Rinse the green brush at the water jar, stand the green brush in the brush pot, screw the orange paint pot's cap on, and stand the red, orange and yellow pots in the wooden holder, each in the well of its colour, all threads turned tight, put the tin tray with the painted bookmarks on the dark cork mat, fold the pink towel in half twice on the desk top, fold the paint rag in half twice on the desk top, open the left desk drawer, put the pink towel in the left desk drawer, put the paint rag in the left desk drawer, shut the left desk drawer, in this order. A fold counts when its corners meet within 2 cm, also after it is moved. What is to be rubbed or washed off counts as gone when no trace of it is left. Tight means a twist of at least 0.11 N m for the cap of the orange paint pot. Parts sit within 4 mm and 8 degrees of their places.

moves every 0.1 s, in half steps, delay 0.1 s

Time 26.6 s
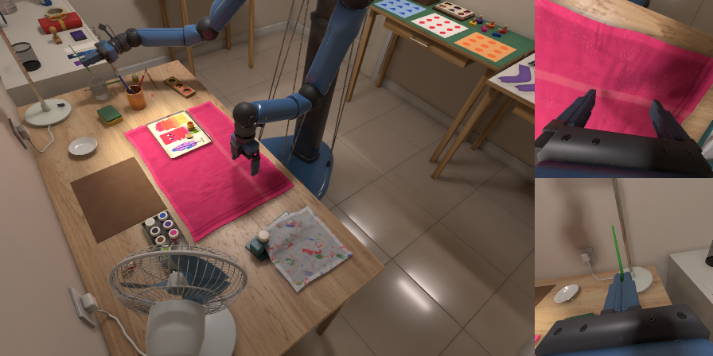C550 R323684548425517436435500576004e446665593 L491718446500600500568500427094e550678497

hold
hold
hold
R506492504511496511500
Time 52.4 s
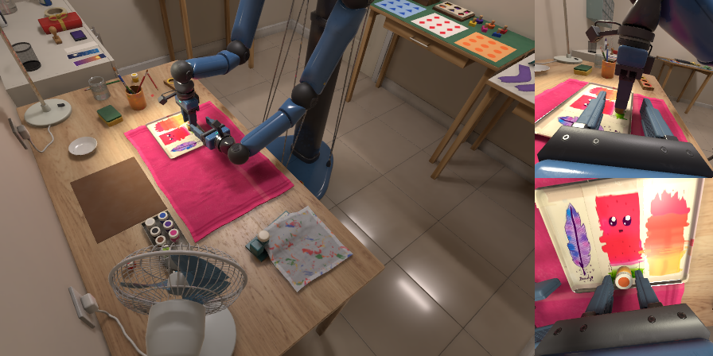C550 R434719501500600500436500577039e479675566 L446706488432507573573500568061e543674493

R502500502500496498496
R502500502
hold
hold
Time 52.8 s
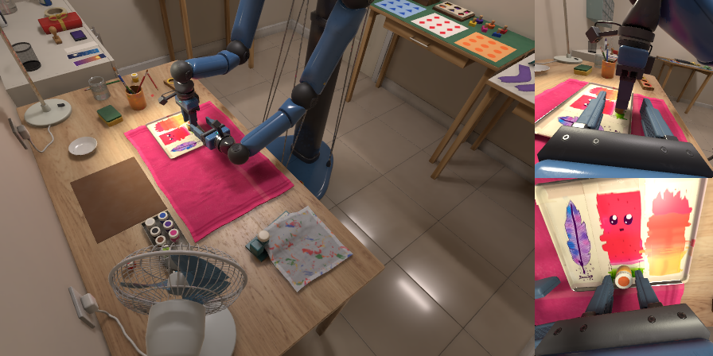C550 R434719502500600500435500576035e479675566 L446706488432507573573500568061e543674493

R500500500500500500496
hold
R500500500500500500496
hold
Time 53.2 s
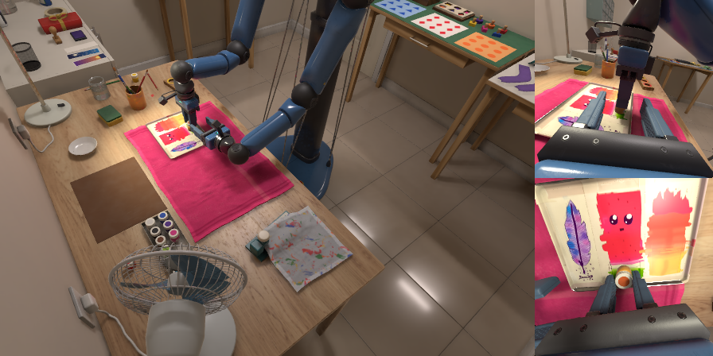C550 R434719501501600500435500576029e479675566 L446706488432507573573500568061e543674493

R500500500500500500496
hold
R500498500500500500496
hold
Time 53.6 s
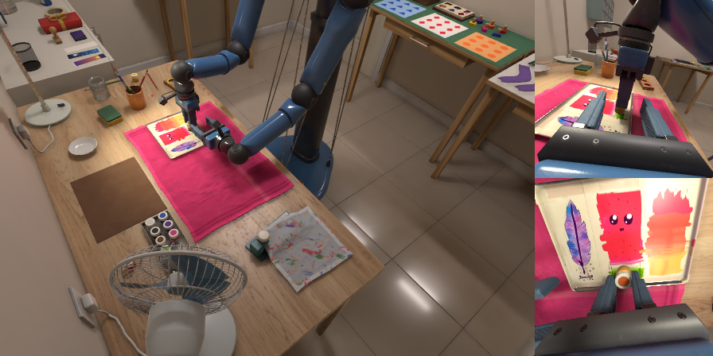C550 R434719501501600500434500576029e479675566 L446706488432507573573500568061e543674493

hold
R500502500500516500500
R500504502500534500500
R500502502502550500500
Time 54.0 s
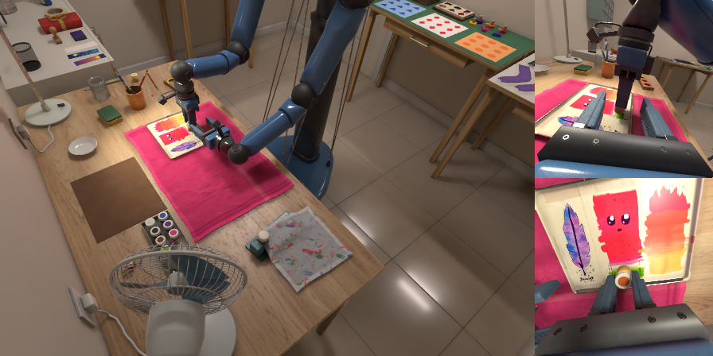C550 R434719501501600500445501583029e479675566 L446706488432507573573500568061e543674493

R500502502502564500500
R500504500500572500500
R500504500500572500500
R500504502502572500500
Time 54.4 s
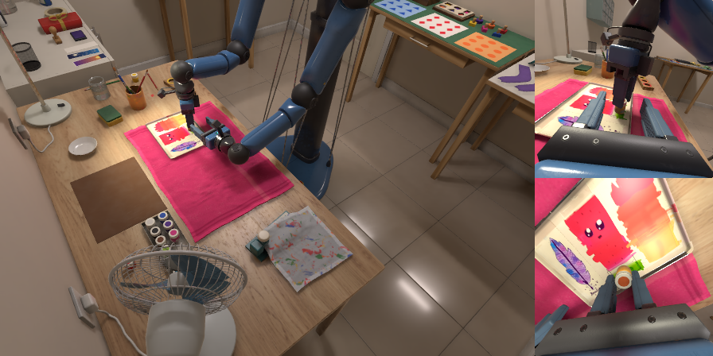C550 R434719501500600499486501599029e479675566 L446706488432507573573500568061e543674493

R500504502502572500500
R500504502502572500500
R500504502502572500500
R502504502500572500500
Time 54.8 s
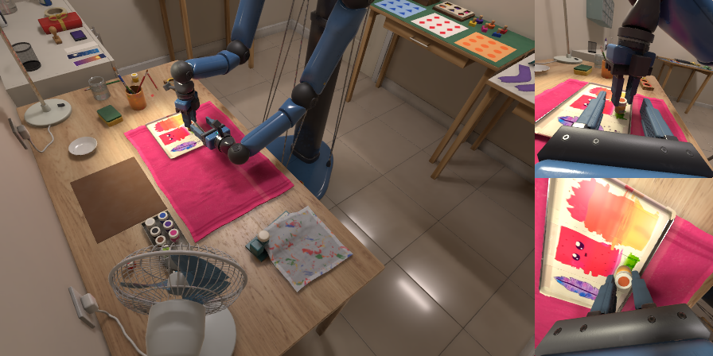C550 R434719501500600500540500592029e479675566 L446706488432507573573500568061e543674493

R502504502500572500500
R500504502502572500500
R500504502502572498500
R500504502502572498500
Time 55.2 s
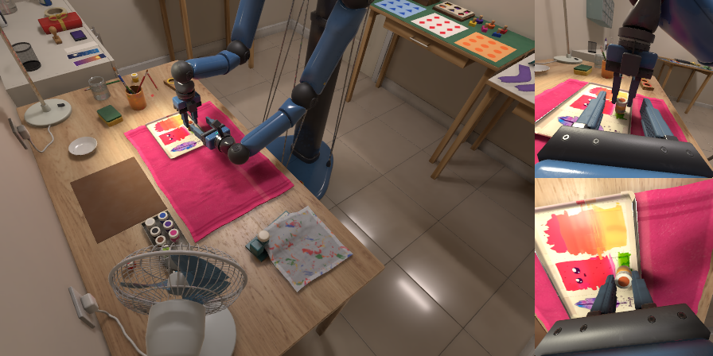C550 R434719501500600500586500551029e479675566 L446706488432507573573500568061e543674493

R500504500502572500500
R502504502500572500500
R502504502500572500500
R500504502500572498500
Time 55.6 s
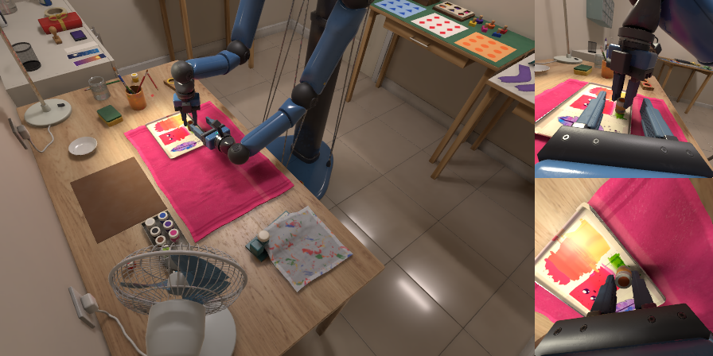C550 R434719501499600500600501499029e480675566 L446706488432507573573500568061e543674493

R500504500502572498500
R502504500502572498500
R502504502500572500500
R502504502500572500500
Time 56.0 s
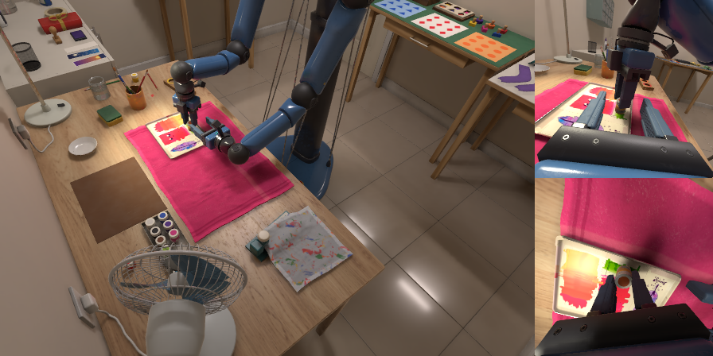C550 R434719501500600500585500447029e479675566 L446706488432507573573500568061e543674493

R502504502500574500500
R502504502500574498500
R500504502500572498500
R500504502502572498500
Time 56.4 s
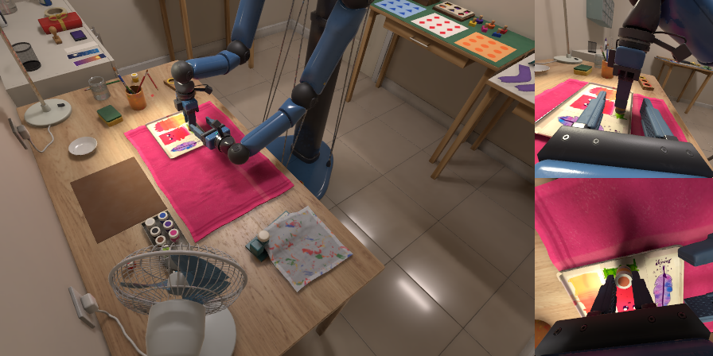C550 R434719501500600499543500410029e479675566 L446706488432507573573500568061e543674493

R502504502502572498500
R502504500500572500500
R502504500500572500500
R502504502500572500500
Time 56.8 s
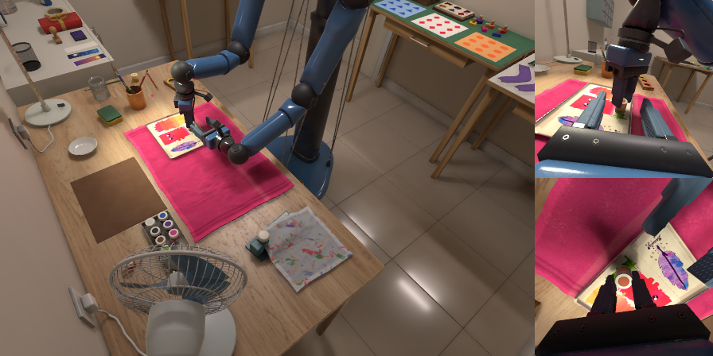C550 R434719501500600500490500401029e479675566 L446706488432507573573500568061e543674493

R502504502500572498500
R502504500500572498500
R502504500500572500500
R502504500500572500500
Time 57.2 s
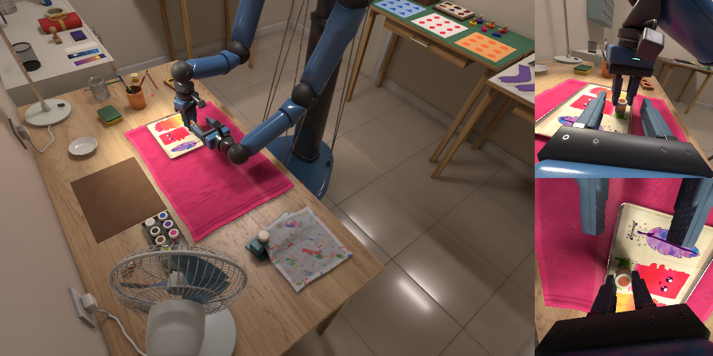C550 R434719501500600500439500421029e479675566 L446706488432507573573500568061e543674493

R500504500500572498500
R500504500500572498500
R500504500500572500500
R502504502502572500500
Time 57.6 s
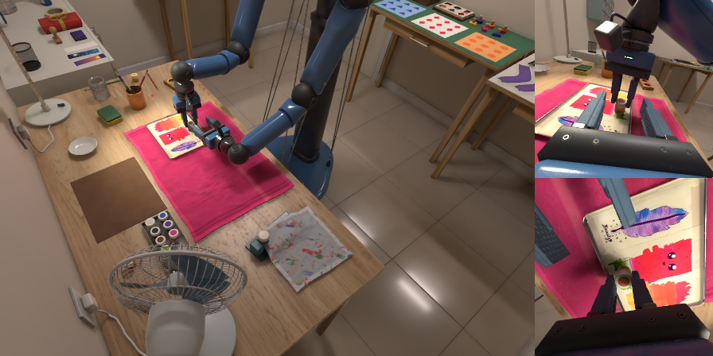C550 R434719501500600500409500458029e479675566 L446706488432507573573500568061e543674493

R502504502502572500500
R500506500500572500500
R500506500500570500500
R500504502500556500500
